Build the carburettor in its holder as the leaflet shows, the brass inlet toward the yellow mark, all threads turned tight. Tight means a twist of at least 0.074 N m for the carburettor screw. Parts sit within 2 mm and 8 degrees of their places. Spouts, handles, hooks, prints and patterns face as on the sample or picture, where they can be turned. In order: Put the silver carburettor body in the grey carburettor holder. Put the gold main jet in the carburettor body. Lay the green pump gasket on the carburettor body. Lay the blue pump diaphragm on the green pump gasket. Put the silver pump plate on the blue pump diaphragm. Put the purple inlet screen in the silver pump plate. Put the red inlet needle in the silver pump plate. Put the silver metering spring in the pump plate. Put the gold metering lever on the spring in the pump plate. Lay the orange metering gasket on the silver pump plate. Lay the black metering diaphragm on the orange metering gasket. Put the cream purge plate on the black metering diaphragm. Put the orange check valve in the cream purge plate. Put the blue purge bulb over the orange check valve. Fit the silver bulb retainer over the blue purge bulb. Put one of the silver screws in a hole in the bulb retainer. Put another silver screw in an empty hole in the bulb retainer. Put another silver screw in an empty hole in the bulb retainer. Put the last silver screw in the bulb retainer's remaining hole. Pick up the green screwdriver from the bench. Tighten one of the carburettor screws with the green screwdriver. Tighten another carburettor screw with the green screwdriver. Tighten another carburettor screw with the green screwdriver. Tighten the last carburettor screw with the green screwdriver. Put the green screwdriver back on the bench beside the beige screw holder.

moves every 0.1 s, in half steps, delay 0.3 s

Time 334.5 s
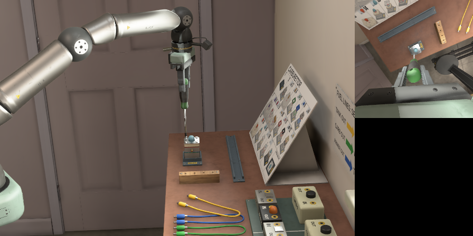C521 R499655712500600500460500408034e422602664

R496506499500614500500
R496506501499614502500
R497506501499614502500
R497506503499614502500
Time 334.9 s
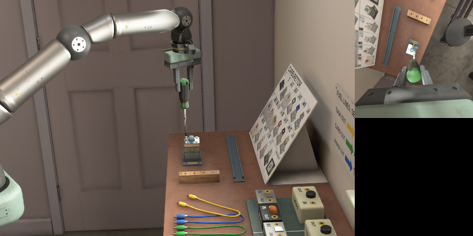C521 R498656711500600500405500469034e421601665

R495506502500614500500
R497506503500614500500
R499506504500614500500
R499506504502614501500e491506520
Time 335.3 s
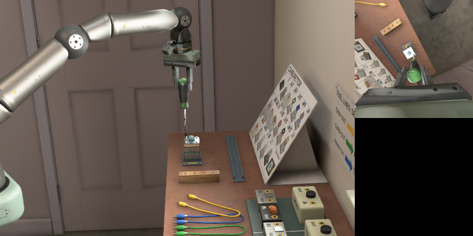C521 R497656712500600500415500552034e419601667

R499506504502614501500
R500506506500614500500
R502506505499614502500
R503506503500614500500
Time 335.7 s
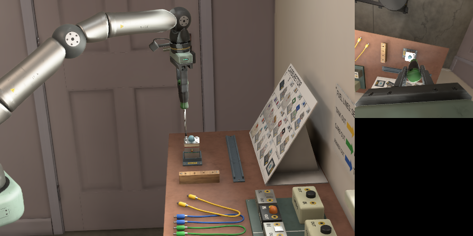C521 R497656712500600501473499596034e417601670

R501506503500614500500
R503506503500614500500
R503506503500614500500
R504506501500614500500
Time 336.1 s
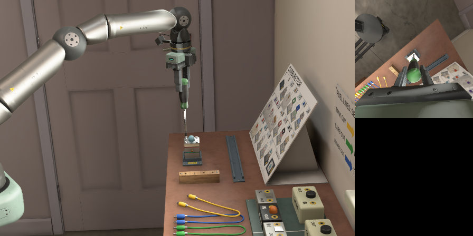C521 R497656713500600501565500576034e416603673

R504506501500614500500
R504506501500606500500
R502506501498566499500
hold
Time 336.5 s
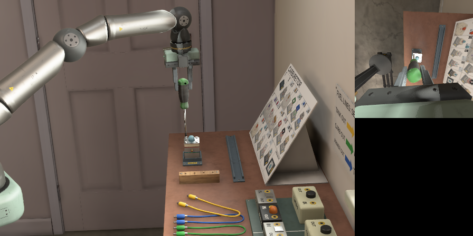C521 R498656713500600501600500500034e416605674

hold
R502506501500502500500
hold
R500502500500498500500
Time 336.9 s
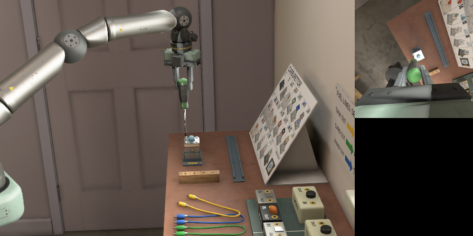C521 R498656713500600500593500462034e416606675

R500492500500484500500
R499482502498462499500
R497486501500428500500
R496498501500400500500
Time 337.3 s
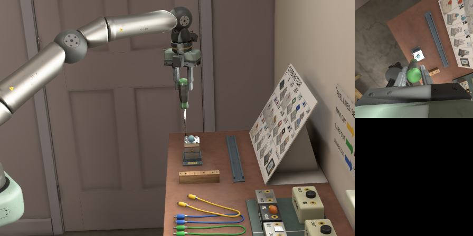C521 R498656713500600501593500464034e416606675

R497502497500388500500
R496498499500384500500e497490497
R497498497500384500500
R496500499500384500500
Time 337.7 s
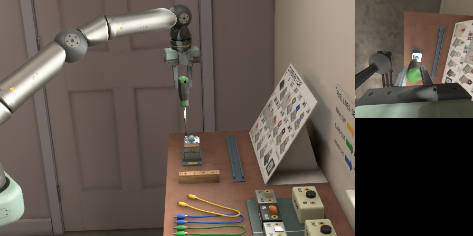C521 R498654713500600500597500524034e417605674

R499498497500384500500
R499498496500384500500
R499500496500384500500
R501500496500384500500
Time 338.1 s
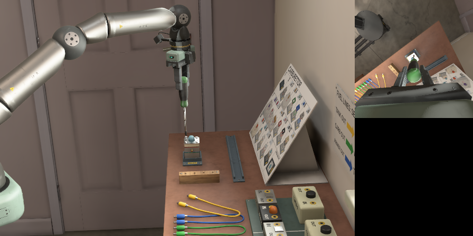C521 R497654713500600500541500591034e416602672

R501498498500384500500
R501498496500384500500
R501498498500384500500
R503498499500384500500
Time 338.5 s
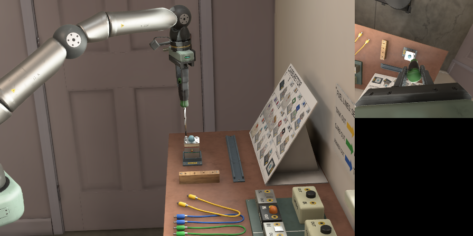C521 R497654712500600500465500594034e417601670

R504498499500382500500e506504496
R504500499500384500500
R504500501500384500500
R502500501500384500500
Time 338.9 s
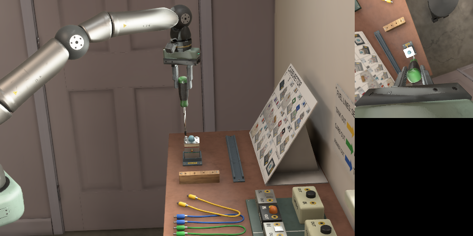C521 R498654712499600500402499520034e419601667

R501498503500384500500
R503500503503390499500
R502510501502422501500
R500516500500466500500
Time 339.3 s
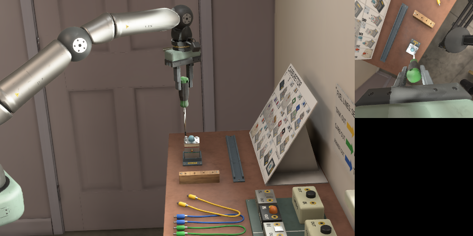C521 R498654712499600499423499436034e421602666

R500512500500530500500
R498506499500586500500
R496506499500610500500
R496506499500614500500
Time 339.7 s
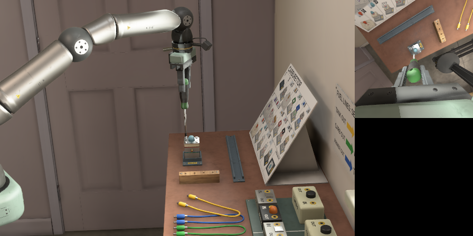C521 R499656712500600500460500408034e422602664

R498506499499614502500
R497506501499614502500
R497506501500614500500
R496506501500614500500e486500516
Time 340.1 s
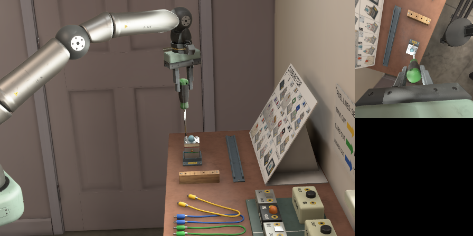C521 R498656711500600500405500469034e420600665

R497506501500614500500
R497506503500614500500
R499506504500614500500
R501506504500614500500
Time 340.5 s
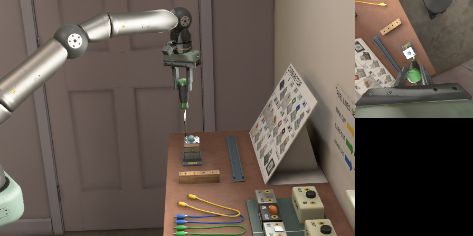C521 R497656711500600500415499552034e418601668

R501506504500614500500
R501506504500614500500
R501506504500614500500
R503506503500614500500
